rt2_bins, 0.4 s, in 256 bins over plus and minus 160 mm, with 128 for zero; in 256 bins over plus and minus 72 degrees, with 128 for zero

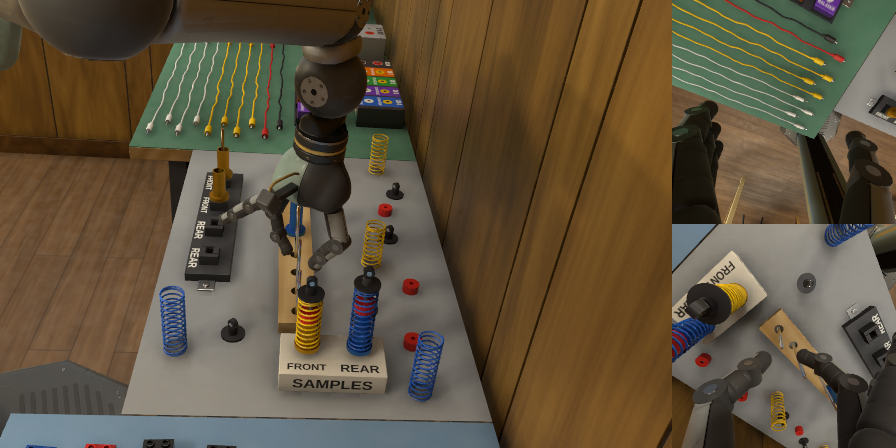R 412 -400 940, -6 8 -100, -61 79 10, 26, tips 0 -22 145, 23 102 129, 0 21 147, -23 99 133. L 445 275 1079, 0 0 -100, 0 -100 0, 126, tips 0 76 145, 23 -74 147, 0 -74 147, -23 -74 147. Base. Camera 153 -1054 1451, 35 76 -55, 93 -37 8

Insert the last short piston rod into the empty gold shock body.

0 129 130 128 128 128 128 202 128 128 128 128 128 128 128 128 128 128 128 128 128 128 128 128 128 128 0 128 128 128 128 128 128 128 128 128 128 128 128 128 128 128
